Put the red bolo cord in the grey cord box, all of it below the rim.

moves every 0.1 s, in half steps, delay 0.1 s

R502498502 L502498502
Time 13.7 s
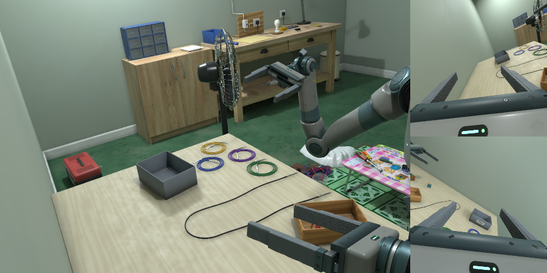C524 R534589536426507434436464568128e601667576 L517594367428508569568532566128e646592294

R502500502 L504496503
Re505500495 L504490503e498494500
L504484501e500486500
Re515498487 L502476500e498478500
R504500501e522496484 L502468500e498470500
Re526494481 L502460502e496462499
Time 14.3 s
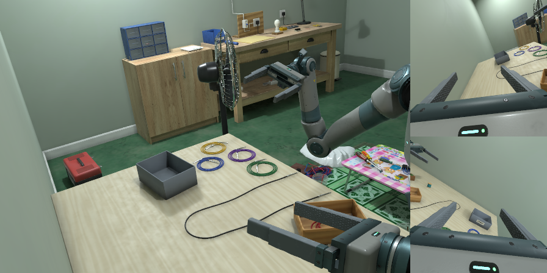C524 R534589536426507434436464568128e602667575 L517592367428508569568532566128e646591294

Re529492477 L502454502e498456500
Re534490474 L504450503e498452500
Re536488473 L504446503e498448500
Re538486471 L504444503e498446500
Re539484469 L502442502e498444500
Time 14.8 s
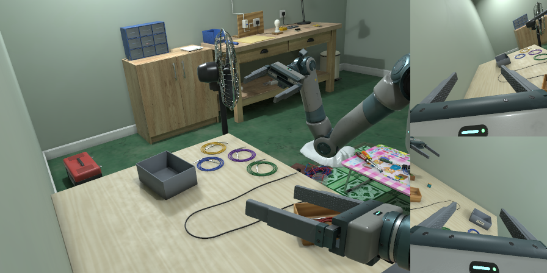C524 R534589536426507434436464568128e608665571 L517582367428508569568532566128e646582294

Re539482469 L502440500e498444500
Re539480469 L502442500e498444500
Re538480471 L502444500e498446500
Re534480472 L502448502e498450500
Re529480475 L502454502e498456500
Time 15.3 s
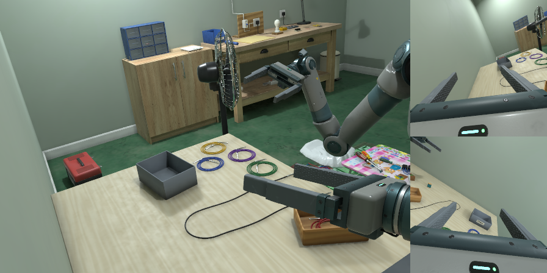C524 R534589536426507434436464568128e616661564 L517572367428508569568532566128e646571294

Re524482480 L504460503e498462500
Re520484484 L504468503e498470500
R502496502 L504474503e498478500
Le498488500
hold
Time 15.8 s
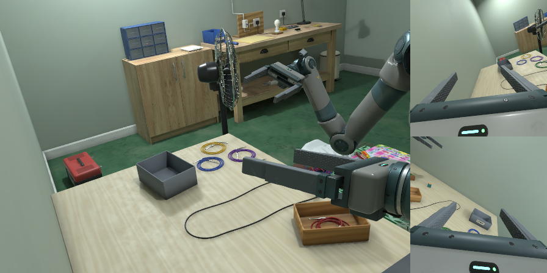C524 R534589536426507434436464568128e621658560 L517565367428508569568532566128e646563294

hold
hold
R507504485502498498460
R509510465505494495460
R514524429511490488460
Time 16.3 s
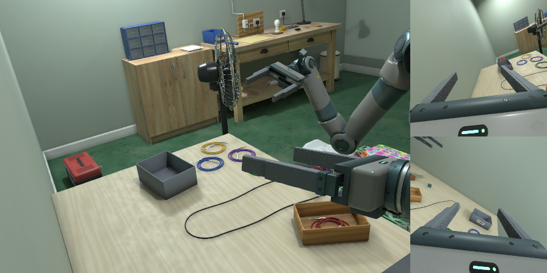C524 R534590535426508433435464567098e622657560 L517564367428508569568532566128e646563294

R520534400514486482462 L502496500
R524542378518482479500e475498485
R527546367519480477500e465496479
R528548361521480476500e454492473
R528548361521480476500e449490469
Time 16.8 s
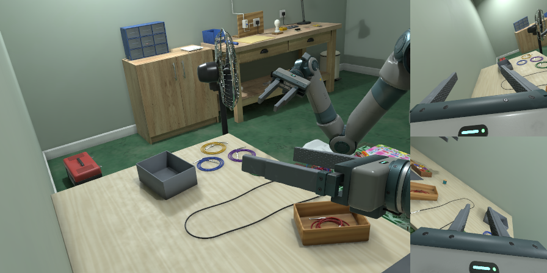C524 R538597513435524428424466556050e619657558 L516564367428508569568532566128e646563294

R530548361521480476500e443486468
R529548363521480476500e443476489
R529548363522480474500e438470492
R531548363522478474500e432460503
R531548364522478474500e424454501
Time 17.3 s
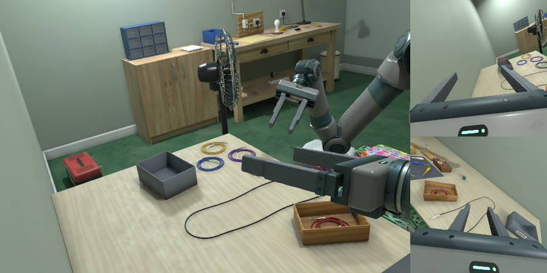C524 R543607485451545425413473541050e608654553 L516564367428508569568532566128e646563294

R531550363522478474500e419452488
R531550365521478476500e415450475
R531550365521480476500e417452457
R531550367521480476500
R531548367519480475500e425460426
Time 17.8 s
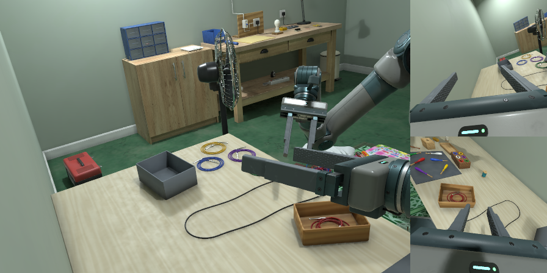C524 R549618457472563428404485524050e592645550 L516564367428508569568532566128e646563294

R530548369519480477500e430458423
R529546375518482479500e439462418
R524538399516484483500
R519526426511488486500
R511514457
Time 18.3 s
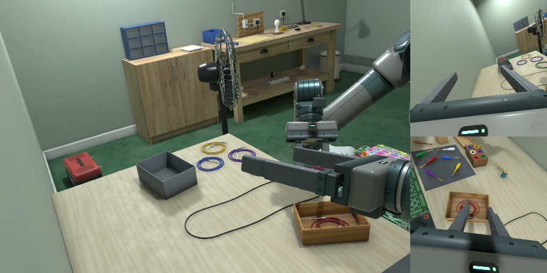C524 R554627432491575435401497511050e579638534 L516564367428508569568532566128e646563294

hold
R503500495
hold
hold
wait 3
R504496503
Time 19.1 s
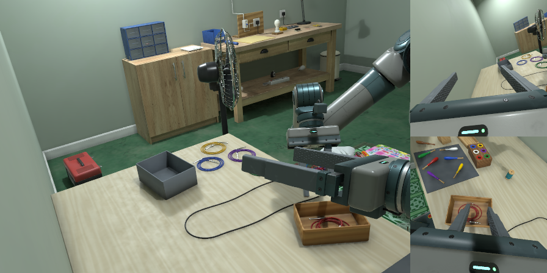C524 R555629428494576436400500509050e577636529 L516564367428508569568532566128e646563294

hold
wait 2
R502510498
R501524496
R498548489
R495564487
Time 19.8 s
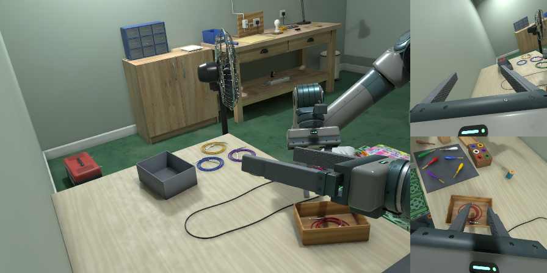C524 R555630428494576436400500509050e578637529 L516564367428508569568532566128e646563294

R495574485
R495572487e535534499
R498562489
R499548494
R501538496
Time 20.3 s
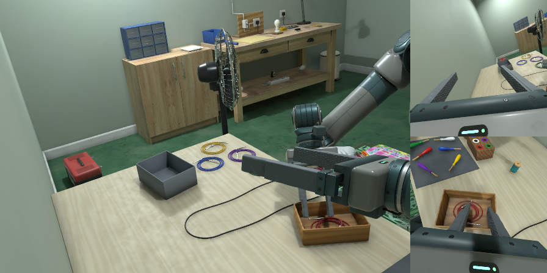C524 R554643425495576436400500508050e584643530 L516564367428508569568532566128e646563294

R502530498
R502518498
R502508500500500500500
hold
hold
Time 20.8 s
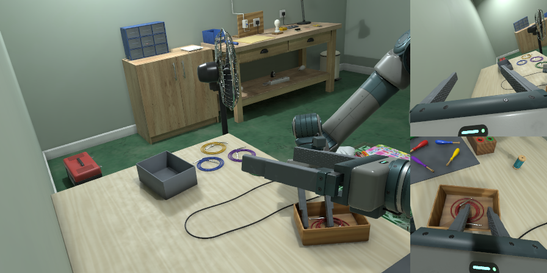C524 R553649424494576436400500509050e587646531 L516564367428508569568532566128e646563294

hold
R502502500
R502506500
R502508500
hold
hold
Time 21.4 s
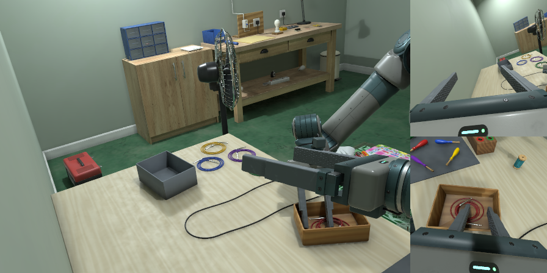C524 R553650424494576436400500508050e588646531 L517564367428508569568532566128e646563294

R502506502502500498460
R502506502502500498460
R502506502502500500464
hold
R504506501
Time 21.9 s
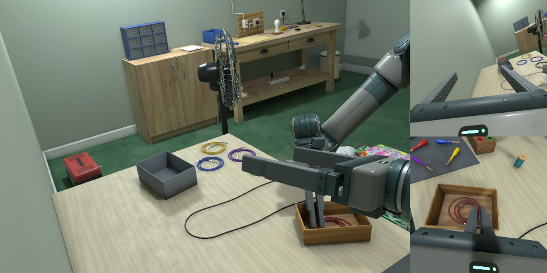C524 R553650424495576436400500508008e587646531 L516564367428508569568532566128e646563294

hold
R504504501
R504490501
R506472499
R508442500
R510416500
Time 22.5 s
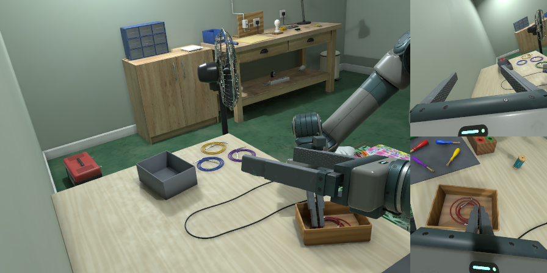C524 R554648424495577436400500508005e587645531 L516564367428508569568532566128e646563294

R510398502e451456470
R509388504e443444470
R507376505e425416487
R507364507e407384508
R506358509e405368514
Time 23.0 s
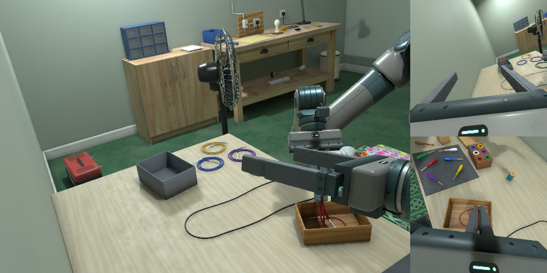C524 R555627424494577436400500509005e577636527 L516564367428508569568532566128e646563294

R506354509e409356516
R507354507e420354513
R507352507
R504354509500500498500e442358505
R502356511e451356509
